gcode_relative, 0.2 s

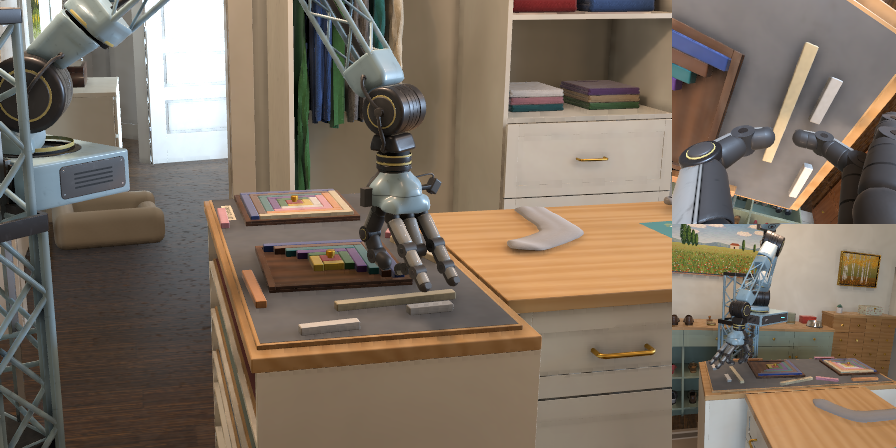R 363 -577 73, -1 -1 -100, -30 -95 1, 21, tips 0 -23 158, 30 123 159, 0 21 160, -30 125 157. Base. Camera -916 -1480 575, 75 60 -26, 63 -78 0

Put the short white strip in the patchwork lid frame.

G91 G1 X-8.7 Y-33.0 Z0.1 A0.8 B-0.1 C-10.1 S20.9
